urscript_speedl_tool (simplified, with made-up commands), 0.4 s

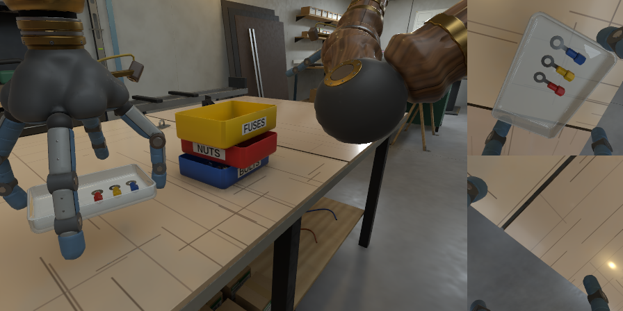R 272 104 736, -15 95 26, 62 -11 78, 173, tips 0 -97 179, 144 0 160, 0 96 179, -144 0 160. L -200 168 332, -2 100 7, 95 0 30, 153, tips 0 89 179, 121 0 175, 0 -84 179, -117 0 177. Camera 280, 0 35 94, 100 1 0

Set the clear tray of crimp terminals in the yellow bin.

right: speedl(in_tool([0.000, 0.000, 0.000, 0.00, 0.00, 0.00]), a=5)
right: rq_move(28)
right: set_thumb([0.000, 0.000, 0.000])
right: set_index([0.000, 0.000, 0.000])
right: set_middle([0.000, 0.000, 0.000])
right: set_ring([0.000, 0.000, 0.000])
left: speedl(in_tool([0.099, 0.102, -0.166, 0.01, 0.00, -0.08]), a=5)
left: rq_move(74)
left: set_thumb([0.000, 0.000, 0.000])
left: set_index([-0.007, 0.000, 0.001])
left: set_middle([0.000, 0.000, 0.000])
left: set_ring([0.002, 0.000, 0.001])
